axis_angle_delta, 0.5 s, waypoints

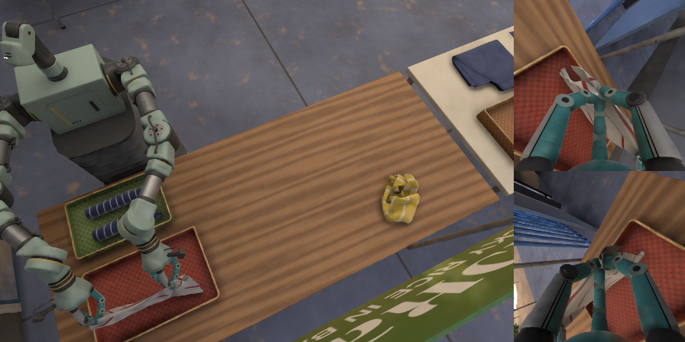R 815 -127 230, 70 0 -71, -71 0 -70, 4, tips 0 -4 147, 10 9 147, -10 6 145. L 813 113 229, 71 1 -71, 71 0 71, 1, tips 0 9 146, 0 -6 142, -9 -5 146. Base. Camera 933 341 1203, -34 16 -93, 41 91 1

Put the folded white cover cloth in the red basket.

right position: -10.9 0.0 -10.5; rotation: 0.00 1.00 0.00 19.7; gripper: 0.8; thumb: 0.0 1.9 -1.2; index: -2.2 -1.6 -1.6; middle: 1.7 -1.0 -1.2
left position: -10.9 0.0 -10.6; rotation: 0.00 1.00 0.00 19.8; gripper: 0.6; thumb: 0.0 -1.8 -1.0; index: -1.0 1.1 -0.8; middle: 2.1 1.1 -1.5
base: 0.0 0.0 0.0
